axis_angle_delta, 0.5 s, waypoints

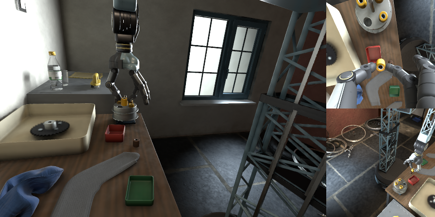R 405 -458 188, 0 1 -100, -87 49 0, 22, tips 0 -24 175, 30 95 176, 0 22 178, -30 95 176. Base. Camera 589 202 400, -46 -82 -35, -88 46 8

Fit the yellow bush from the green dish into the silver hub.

position: -1.4 -12.6 -0.3; rotation: -0.04 0.00 -1.00 16.7; gripper: 0.8; thumb: 0.0 0.7 -0.2; index: 0.0 0.0 0.0; middle: 0.0 -1.1 -0.4; ring: 0.0 0.0 0.0
base: 0.0 0.0 0.0
